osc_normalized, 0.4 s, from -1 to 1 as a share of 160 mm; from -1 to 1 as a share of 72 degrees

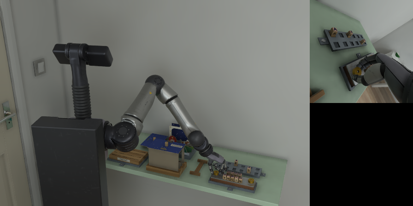R 234 -534 43, 1 1 -100, 10 -99 -1, 19, tips 12 22 104, 20 54 105, 5 54 105, -8 36 46. Base. Camera -1167 -472 917, 92 14 -36, 15 -99 -1

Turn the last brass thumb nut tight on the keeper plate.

[-0.006, 0.001, -0.002, -0.003, -0.002, -0.648, 0.89, 0.000, 0.000, 0.000, 0.000, 0.000, 0.000, 0.000, 0.000, 0.000, 0.000, 0.000, 0.000, 0.000, 0.000, 0.000]
